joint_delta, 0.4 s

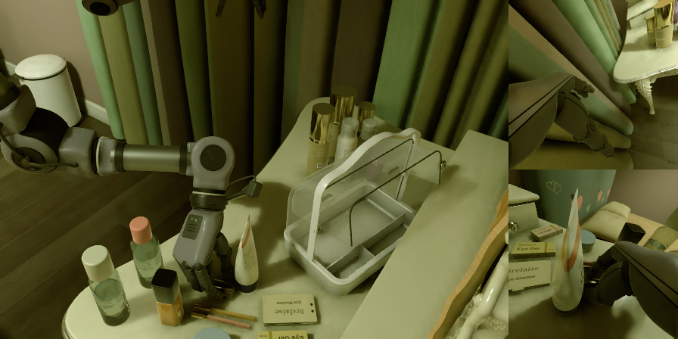R joints 12 -5 74 -46 -94 132, 459 -365 16, 29 -20 -94, -56 -83 1, 10, tips 15 27 125, 22 61 126, 5 44 74, -11 40 66, -27 38 59. L joints 7 34 121 29 -87 17, 487 386 215, 0 0 -100, -100 0 0, 96, tips 15 12 123, 26 -105 124, 5 -106 125, -16 -106 122, -40 -102 103. Torso joints 462. Base. Camera 512 -815 657, 1 77 -64, 100 -1 0

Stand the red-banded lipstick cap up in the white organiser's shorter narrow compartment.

R499499525495481481498t500502500i500499500m500500498r500500499l500500499 L501500500500500500500 B500500500
